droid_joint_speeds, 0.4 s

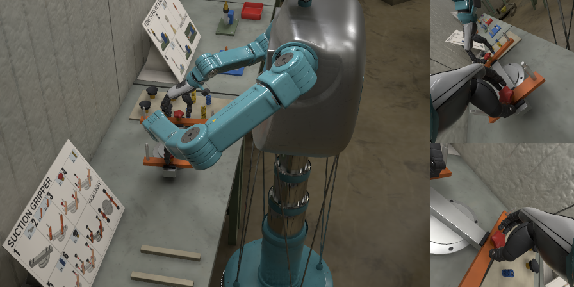R joints 19 27 -47 107 5 -72 46, 428 -131 944, 0 -1 -100, 99 10 0, 50, tips 15 14 124, 24 79 125, 6 79 125. L joints 57 37 -87 89 88 -42 -45, 407 99 944, 0 1 -100, -8 100 1, 50, tips 15 -14 124, 24 -80 126, 6 -79 125. Torso joints 483. Base. Camera 20 1511 2167, 13 -77 -63, -99 -17 1

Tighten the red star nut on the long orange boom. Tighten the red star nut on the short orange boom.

[0.45, 0.44, -0.35, -0.22, 1.37, 0.77, -1.48, 0.48, 0.000, 0.000, 0.000, 0.000, 0.000, 0.000, 0.000, 0.000, 0.000, -0.97, -0.01, 0.97, 0.62, -2.22, -0.44, 2.51, 0.47, 0.000, 0.000, 0.000, 0.000, 0.000, 0.000, 0.000, 0.000, 0.000, -0.001, 0.000, 0.000, 0.000]
